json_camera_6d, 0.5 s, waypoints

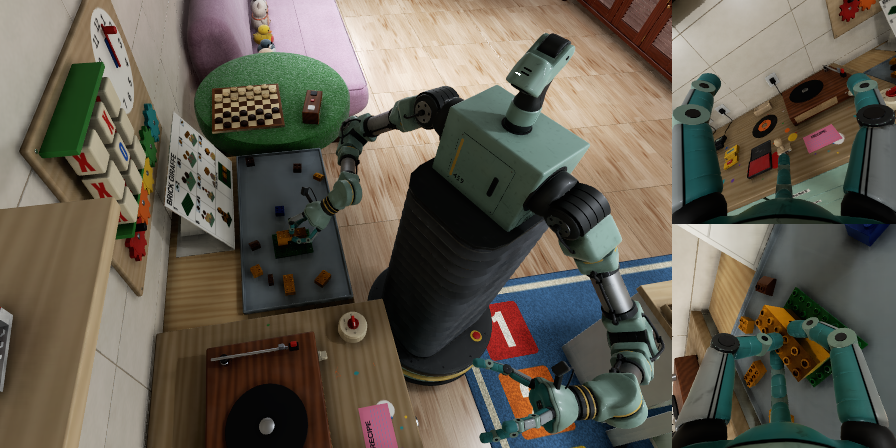R -140 30 1305, -74 53 42, 64 34 69, 17, tips 0 -9 139, 20 1 143, -20 1 143. L 290 344 742, -100 6 0, -5 -82 57, 142, tips 0 82 147, 71 -41 147, -71 -41 147. Base. Camera 1138, 3 -60 -80
{"right": {"position": [-0.140, 0.030, 1.305], "rotation": [-0.224, -0.780, 0.585, 0.637, 0.337, 0.693], "gripper": 0.017, "thumb": [0.000, -0.009, 0.139], "index": [0.020, 0.001, 0.143], "middle": [-0.020, 0.001, 0.143]}, "left": {"position": [0.290, 0.344, 0.742], "rotation": [-0.036, -0.570, -0.821, -0.052, -0.819, 0.571], "gripper": 0.142, "thumb": [0.000, 0.082, 0.147], "index": [0.071, -0.041, 0.147], "middle": [-0.071, -0.041, 0.147]}, "base": [0.000, 0.000, 0.000]}

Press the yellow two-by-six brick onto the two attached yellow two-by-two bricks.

{"right": {"position": [-0.138, 0.034, 1.311], "rotation": [-0.226, -0.781, 0.582, 0.656, 0.320, 0.684], "gripper": 0.004, "thumb": [0.000, 0.000, 0.134], "index": [-0.012, -0.007, 0.122], "middle": [0.013, -0.007, 0.123]}, "left": {"position": [0.288, 0.344, 0.742], "rotation": [-0.039, -0.572, -0.820, -0.052, -0.818, 0.573], "gripper": 0.142, "thumb": [0.000, 0.082, 0.147], "index": [0.071, -0.041, 0.147], "middle": [-0.071, -0.041, 0.147]}, "base": [0.000, 0.000, 0.000]}
